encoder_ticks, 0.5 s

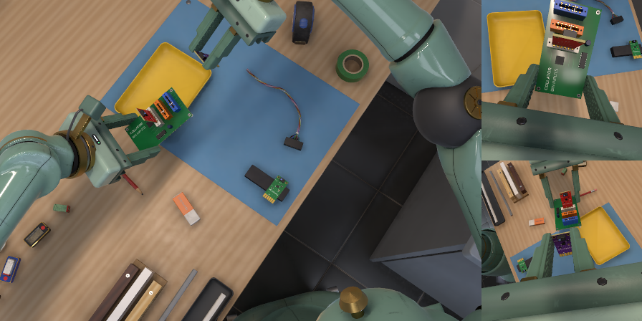R joints 118 -3 -76 33 -92 115 -105, 597 77 279, -26 62 -74, 93 38 0, 23. L joints 117 65 -104 108 134 -57 157, 551 210 129, 25 -64 -73, -94 -35 -1, 59. Torso joints 198. Camera 283 110 938, 22 -6 -97, -25 -97 0
3388,2008,1187,2421,1000,3357,852,23,3385,2792,865,3279,3571,1404,3837,59,198

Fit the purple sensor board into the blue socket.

3349,2029,1237,2461,1031,3292,909,1,3384,2793,865,3279,3572,1405,3836,49,198
